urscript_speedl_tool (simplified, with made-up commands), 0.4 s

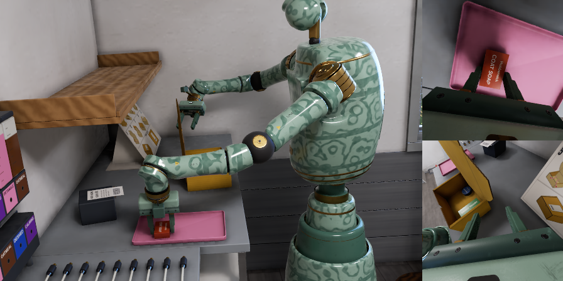R -138 490 1825, -30 62 -73, -92 1 38, 57. L -183 626 1182, -2 97 24, 100 1 7, 48. Base. Camera 648, -2 29 96, 100 6 0

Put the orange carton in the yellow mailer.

right: speedl(in_tool([0.000, 0.000, 0.000, 0.00, 0.00, 0.00]), a=5)
right: rq_move(123)
left: speedl(in_tool([0.001, 0.003, -0.002, 0.00, 0.00, 0.00]), a=5)
left: rq_move(157)
set_base([0.000, 0.000, 0.000])
